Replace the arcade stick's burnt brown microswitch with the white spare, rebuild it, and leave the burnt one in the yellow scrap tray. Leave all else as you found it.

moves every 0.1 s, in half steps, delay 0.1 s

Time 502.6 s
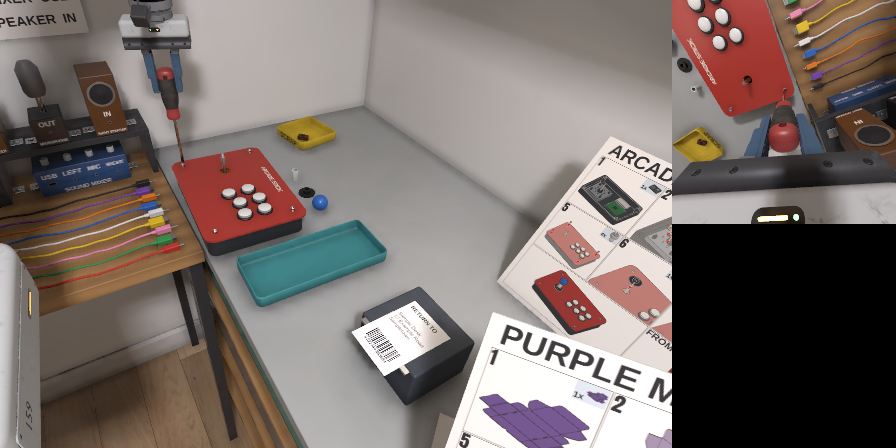C539 R425585448500600500406500466031e412483366

R500500502500384498500
R498498500500384498500
R498498500500384498500
R498500500500392500500
R498508500500432500500
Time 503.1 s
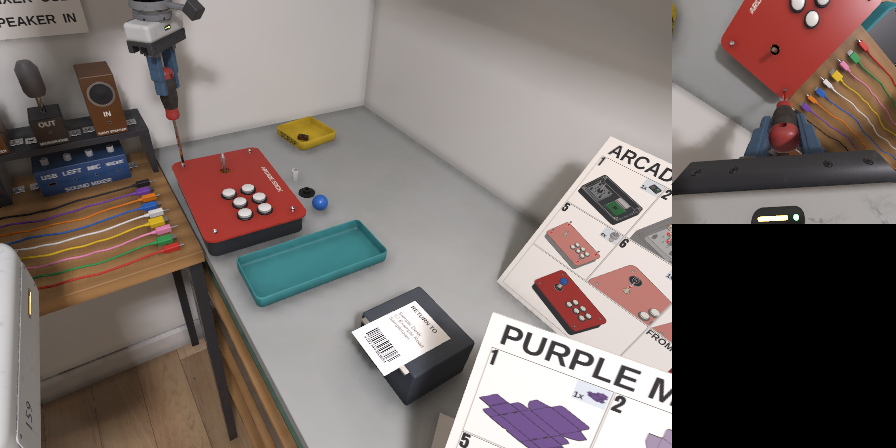C539 R425585449500600500486500401031e412484367

R500512500500482500500
R500508500500544500500
R502504500502592500500
R504502500502612500500
R504502500500616500500
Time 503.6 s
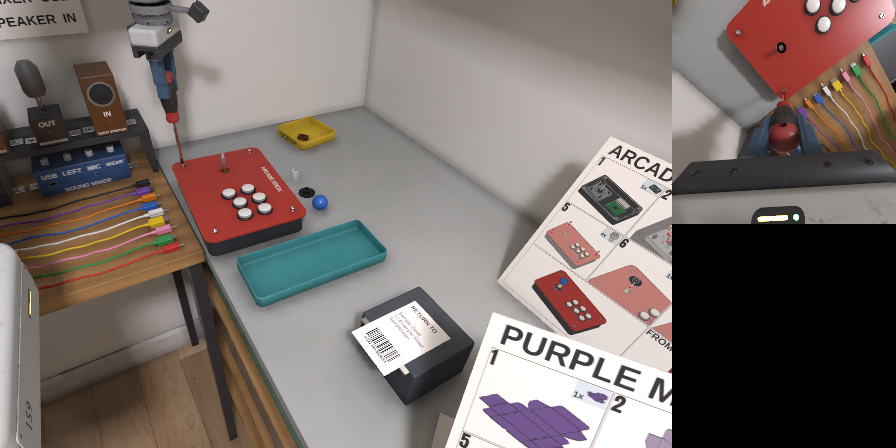C539 R424587449500600500482500402031e412484367

R502502500500616500500
R502502498500616498500
R502502498502616498500
R502502498500616500500
R502502498500616500500
